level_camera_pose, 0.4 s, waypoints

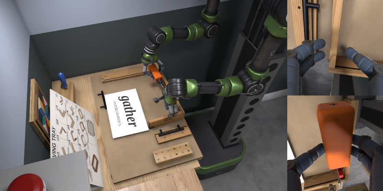R 39 958 956, 26 96 -5, 90 -22 37, 35, tips 0 -23 142, 12 29 147, -12 29 147. L 105 989 718, 3 100 -8, -32 9 94, 33, tips 0 26 145, 12 -24 147, -12 -24 147. Base. Camera 1951, -2 77 64, 100 3 0
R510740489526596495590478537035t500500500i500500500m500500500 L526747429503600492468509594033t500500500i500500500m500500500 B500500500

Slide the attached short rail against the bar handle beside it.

R510739489527596494590477537020t500534482i500467487m500469489 L527757428503600491468509594022t500497500i500503500m500503500
